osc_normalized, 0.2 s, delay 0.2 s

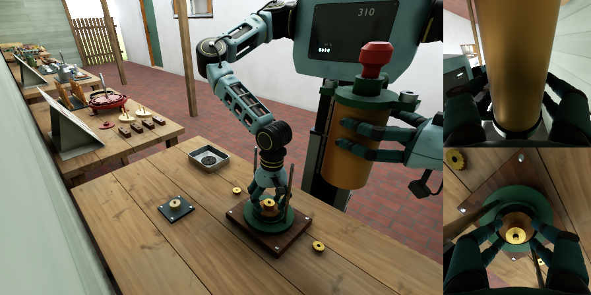R 406 -48 76, 0 0 -100, 71 -70 0, 43, tips 19 -30 131, 19 30 131, -19 29 131, -19 -30 131. L 434 125 382, -17 -99 0, 99 -17 0, 76, tips 19 46 131, 19 -46 131, -19 -46 131, -19 46 131. Base. Camera 871 176 566, -66 -56 -51, -63 78 -4

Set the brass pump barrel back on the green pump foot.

[0.000, 0.002, 0.184, 0.000, 0.000, 0.000, 0.24, 0.000, 0.000, 0.000, 0.000, 0.000, 0.000, 0.000, 0.000, 0.000, 0.000, 0.000, 0.000, 0.000, 0.000, 0.000, 0.000, 0.000, 0.000, -0.09, 0.000, 0.000, 0.000, 0.000, 0.000, 0.000, 0.000, 0.000, 0.000, 0.000, 0.000, 0.000, 0.000, 0.000, 0.000]
